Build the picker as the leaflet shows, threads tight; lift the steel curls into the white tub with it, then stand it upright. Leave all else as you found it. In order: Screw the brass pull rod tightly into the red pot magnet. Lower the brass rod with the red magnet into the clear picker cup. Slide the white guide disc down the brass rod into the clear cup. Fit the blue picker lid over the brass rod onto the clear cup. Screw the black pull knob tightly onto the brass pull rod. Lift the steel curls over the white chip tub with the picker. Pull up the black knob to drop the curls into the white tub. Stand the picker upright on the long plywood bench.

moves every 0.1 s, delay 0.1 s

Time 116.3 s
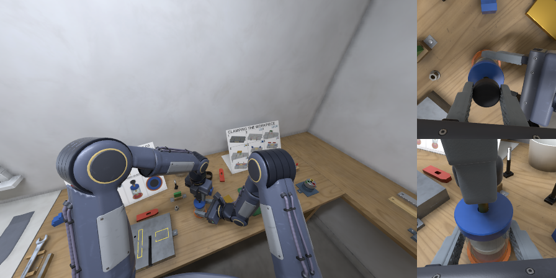C536 R487675341423549540546500589056e539569309 L489654341500600500576500436034e446549294

L499503499500562501500
L499503499501563501500
L499503499501563501500
L499503499501562501500
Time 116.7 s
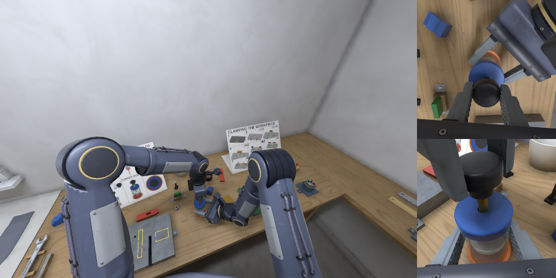C536 R487675341423549540546500589056e539569309 L489654341500600500499500400034e440552298

L499503499501563500500
L499503499500562500500
L499503500500562500500
L499503500501564500500
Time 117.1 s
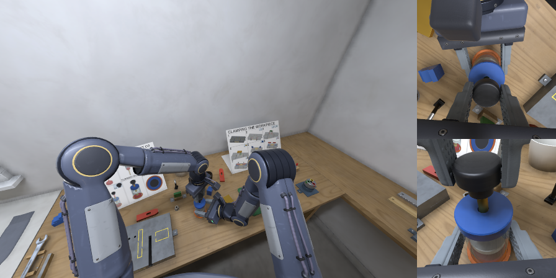C536 R487675341423549540546500589056e539569309 L489654340500600500422500437034e435555301

L499503499501562500500
L500503499501563500500
L500503500500563500500
L500503500500552500500
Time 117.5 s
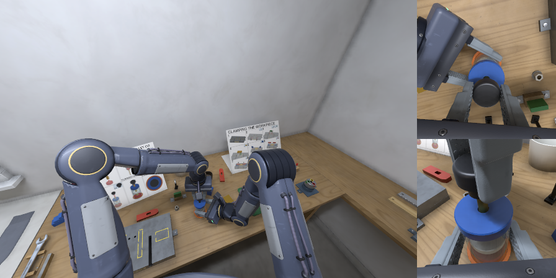C536 R488675341423549540546500589056e539569309 L489654340500600501402500521034e430559304

L500503499500528500500
L500503499
hold
hold
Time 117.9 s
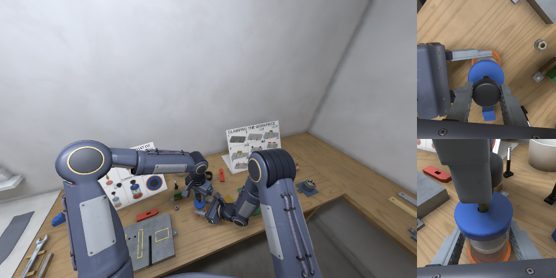C536 R488675341423549540546500589056e539569309 L489654341500600501416500554034e429560305

L500499499
hold
hold
hold
L501500499500500500511
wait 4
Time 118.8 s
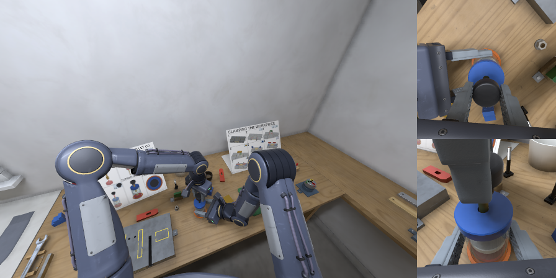C536 R488675341423549540546500589056e539569309 L489654340500600500416500554045e429560305

L500499499
L500500499500493500500
L500501499500471500500
L500502499500450500500
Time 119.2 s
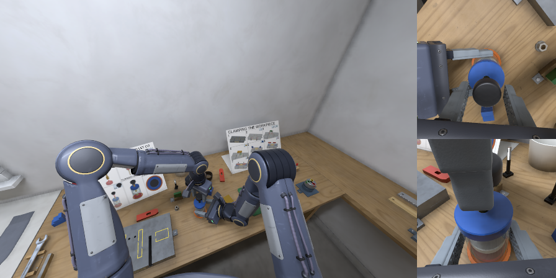C536 R488675341423549540546500589056e539569309 L489655340500600500408500540045e430560304

L500501499500439500500
L500500499500438500500
L500499499501437500500
L500499499501438500500
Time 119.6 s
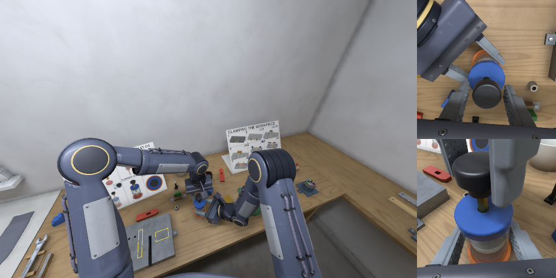C536 R487675341423549540546500589056e539569309 L489655340500600500410500456045e435555301

L500499499500437500500
L500499499500438499500
L500499499500438499500
L500499499500438500500
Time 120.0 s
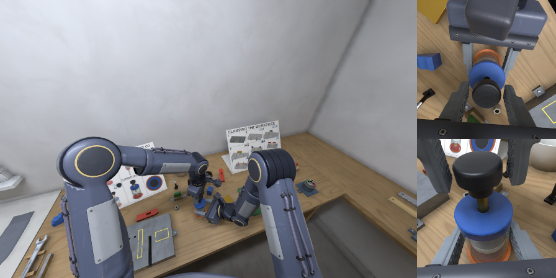C536 R487675341423549540546500589056e539569309 L489655340500600501478501402045e440552298

L500499499500438500500
L501499499500439500500
L500499499500439500500
L500499499500438500500
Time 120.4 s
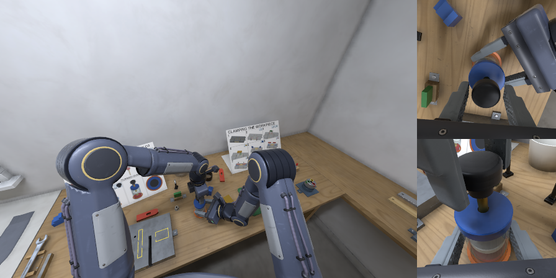C536 R487675341423549540546500589056e539569309 L489655341500600500561501421045e446549295

L500499499500438499500
L500499499500437499500
L500499499500438500500
L500499499500438500500
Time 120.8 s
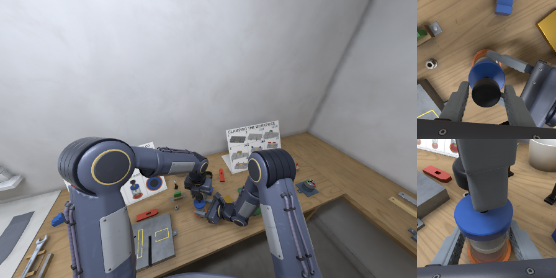C536 R487675341423549540546500589056e539569309 L489655341500600500600500497045e452547291

L500499499500437500500
L500499499500438500500
L500499499500438500500
L500499499501445500460
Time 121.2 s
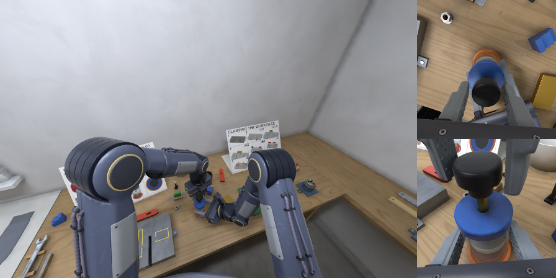C536 R487675341423549540546500589056e539569309 L489654341500600500565500576045e459546288

L500499499501467500460
L500499499500488500460
L500500499500499500460
L500500499
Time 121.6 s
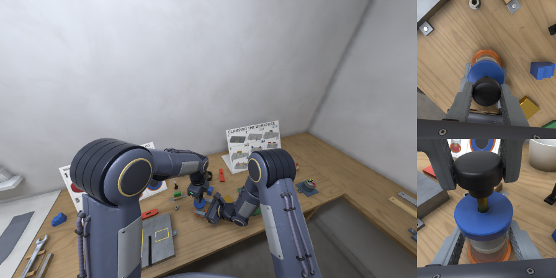C536 R487675341423549540546500589056e539569309 L489654341500600501540500592034e462545287

hold
hold
hold
L500501499500524500500
L500502499500549500500
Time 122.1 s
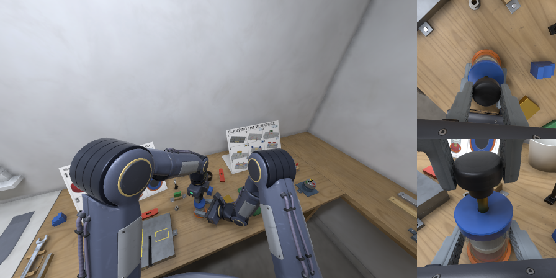C536 R487675341423549540546500589056e539569309 L489654341499600501550500587034e461545287

L500503499500561500500
L500503499499562500500
L500503499499562500500
L500504499500563500500
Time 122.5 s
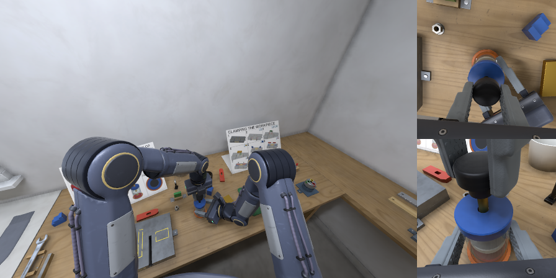C536 R488675341423549540546500589056e539569309 L489654341500600500598500518034e453547291

L500503499500563500500
L500503499500563501500
L500503499500563501500
L500504499500562501500
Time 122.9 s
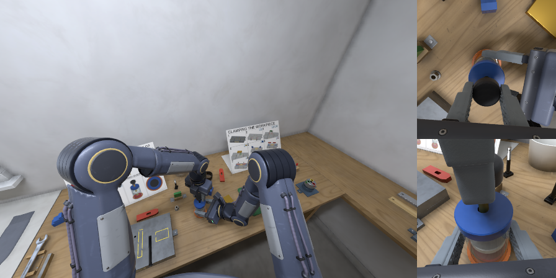C536 R488675341423550540546500589056e539569309 L489654341500600500577500436034e447549294

L500504499500562500500
L500504499500563500500
L500504499501563500500
L500504499501562500500
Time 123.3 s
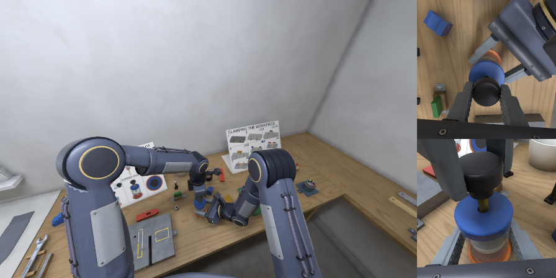C536 R488675341423550540546500589056e539569309 L489654341500600500500500400034e441551297

L500504499501563500500
L500504499500563501500
L500506499500562501500
L500508499500561500500
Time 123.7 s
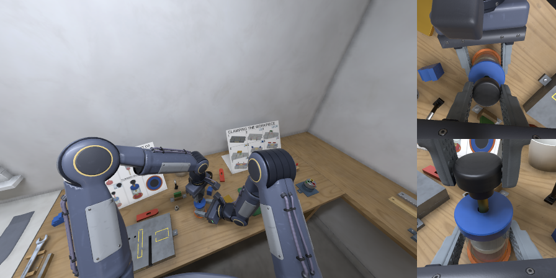C536 R488675341423550540546500589056e539569309 L489654341499600500423500436034e436555301

L500510498500559500500
L500512498500556500500
L500513498500549500500
L500513498499543500500
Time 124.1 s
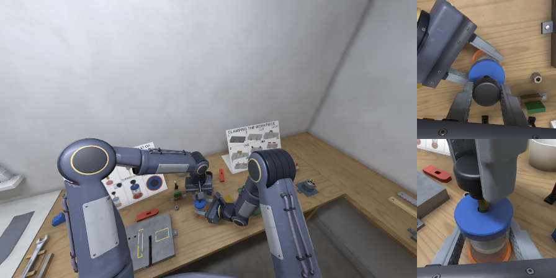C536 R488675342423550540546500589056e539569309 L489655341500600501400500508035e432558304

L500512498499535500500
L500511498499528500500
L499510498499522500500
L499510498499515500500
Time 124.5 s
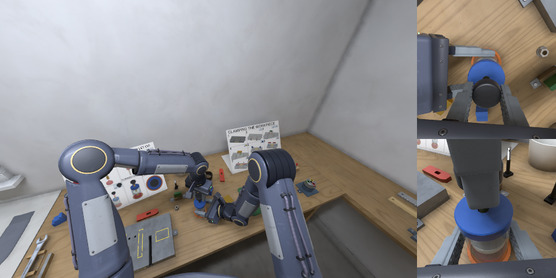C536 R488675342423550540546500589056e539569309 L489656341500600501412499547034e429561306

L499510498500509500500
hold
hold
L499506498
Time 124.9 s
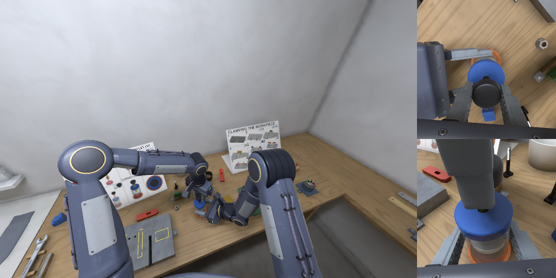C536 R488675342423550540546500589056e539569309 L489656341500600502416499554034e429561306

L499502498499500500520
R499499499
L500501498
L500501498499501500500
L500501498
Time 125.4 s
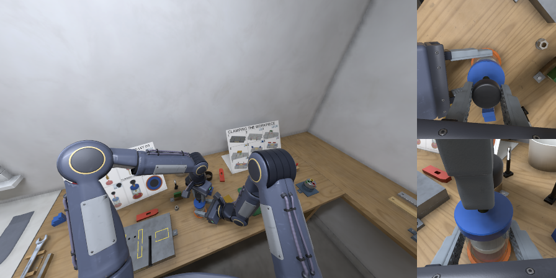C536 R487675341423550540546500589056e539568308 L489656341500600501415500553050e429561306

hold
L500497499
L500486499
L500474500500498500500
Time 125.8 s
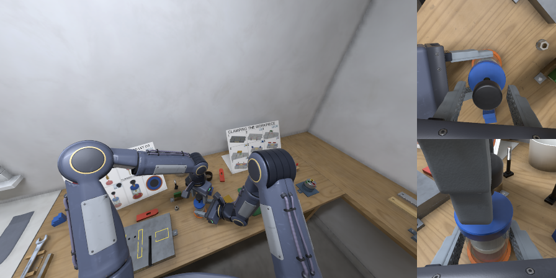C536 R487675341423550540546500589056e539568308 L489655340500600500416500554054e428560305

L496464504500491500500
R501497499 L491460510500483500500
R502487500 L485466516500474500500
R507475500 L482477520500467501500
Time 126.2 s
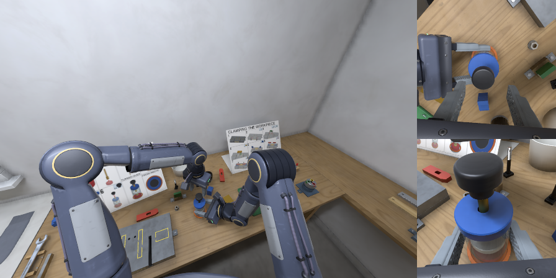C536 R487675341423550540546500589056e540567307 L486641344501600500408501539054e427556298

R523471501500502500500 L481484521500464501500
R541474502500505500500 L481484521500464501500
R554484502500506501500e533487488 L481484521500464501500
R559492502501507501500 L481483521500463500500
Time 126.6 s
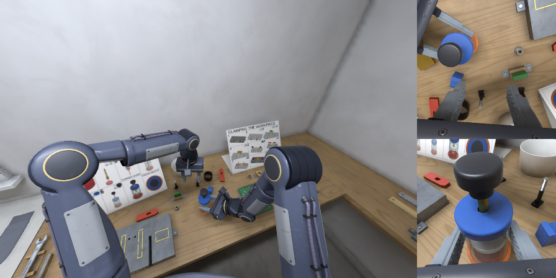C536 R499664342425550543550500587056e552558300 L478633353500600500401500489054e427554297

R559498503501507500500 L481484521500465500500
R560499504500507500500 L480484521500465501500
R560499503500507500500 L481484521500464501500
R561499503500507500500e526502495 L481484521500463501500
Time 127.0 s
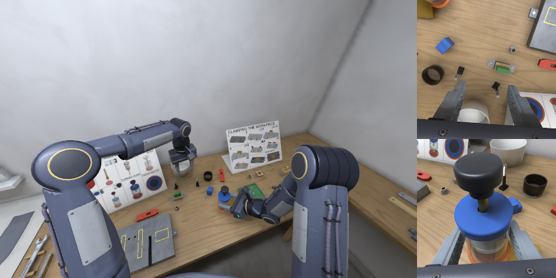C536 R523663343429550550558500582056e565557297 L470627362499600499419499442054e429554297

R559498503500507500500e522503496 L481484521500464500500
R558498503500506500500 L480484521500465500500
R552498502500506500500 L482486518500469500500
R545499502500505500500 L485488515500473500500
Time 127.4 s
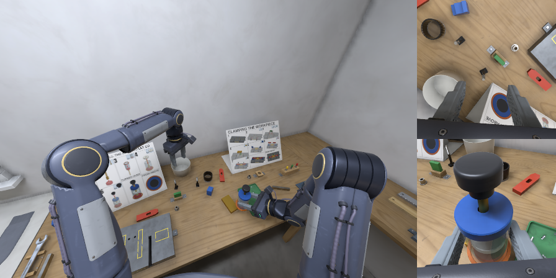C536 R548663345434550556565500576056e574558295 L462621371500600499458499409054e430556300

R534498501501504500500 L488490512501479501500
R525498501501503500500 L491493509500484501500
R513499500 L495496504500491500500
R505499500
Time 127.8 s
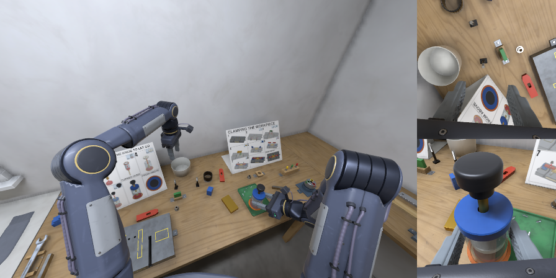C536 R561663345437550560569500572056e578559294 L458617376500600499485499401054e432557302

hold
hold
R500509498500501500500 L500499499501501500500
R501518498 L500499499502500500500
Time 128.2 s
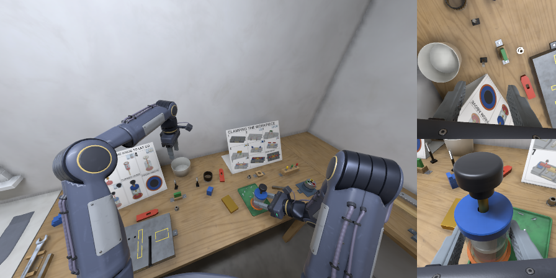C536 R561663346437550560569500572056e579560295 L458617376500600499486499401054e432557302

R509519500
R518512503e507517513
R525505505e507512508
R526501506e507510505
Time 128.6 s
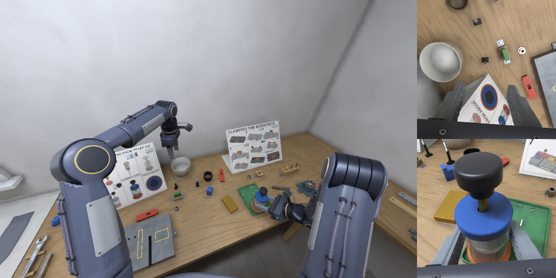C536 R566671346438550560569500572056e582567301 L458617376500600500486500401054e431557301

R524498508
R519498511
R504498514
R489499516501501500500
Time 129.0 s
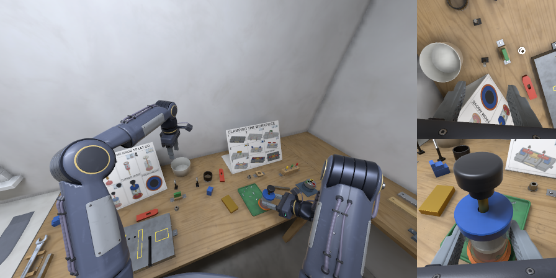C536 R575671351438550560569500572056e583569302 L458617376500600500486500401054e431557301

R479498517
R477498517
R478498516
R479498517
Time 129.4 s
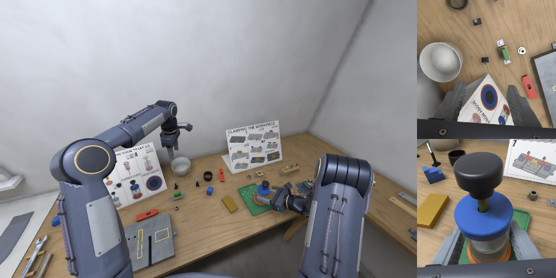C536 R567671358438550561570500571056e579569304 L458617376500600500486500401054e431557301

R485498519
R491498523
R499498525
R501498525
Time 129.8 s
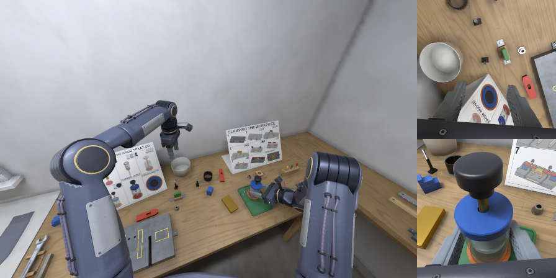C536 R562671367438550561570500571056e576571307 L458617376500600500486500401054e431557301

R497498521
R490498515
R483498502
R479498490
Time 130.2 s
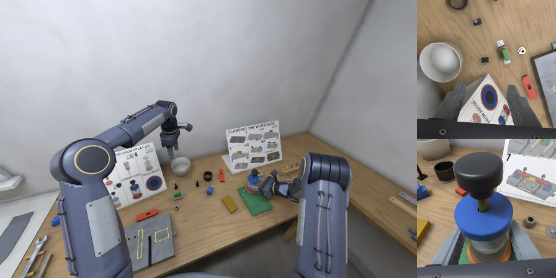C536 R560671375438550561570500571056e574572308 L458617376500600500486500401054e431556301

R479497482e490492497
R481495480e491491495
R487486486
R492477492
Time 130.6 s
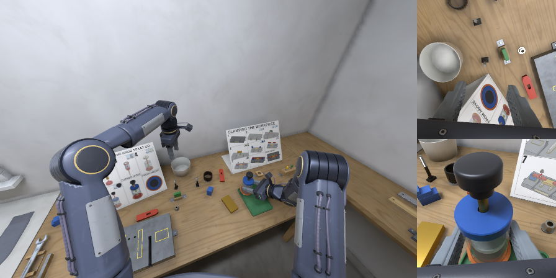C536 R552670368439550561570500571056e571567305 L458617376500600500486500401054e432557301

R493472498 L500499499
R488471503
R474474511500502501500
R460477518500503501500
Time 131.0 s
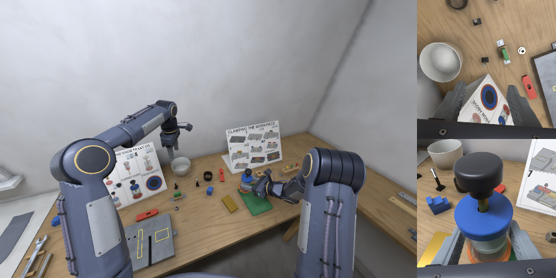C536 R548659369439550561570500571056e567560299 L458617376500600500486500401054e431557302

R451480522500504500500
R449482523501504500500e471494499
R448483523501504500500
R449485523500504500500
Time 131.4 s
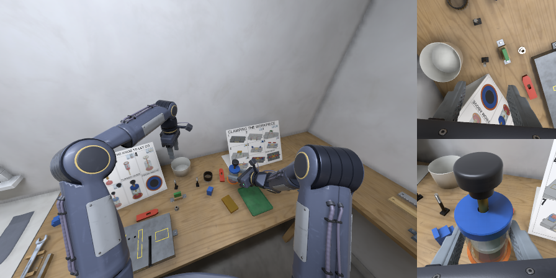C536 R528652378442550564574500567056e556557298 L458617376500600500486500401054e432557301

R449488523500504500500
R448491523501504501500 L500499500500499500500
R448493523501504501500e465510508 L500500507500492498500
R449495524500504500500e463513508 L499501516500484496500
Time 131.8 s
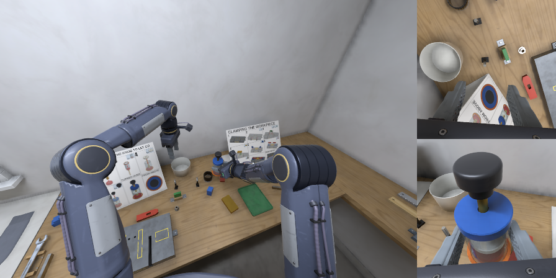C536 R506648389446550568578500563056e544559300 L458617376500600500487500401054e432557302

R448498524500504500500 L498503525500476494500
R447500524501505500500 L497504532501469493503
R449501523501505500500 L497504535502466493500
R448502524501504500500 L497503537503464492504
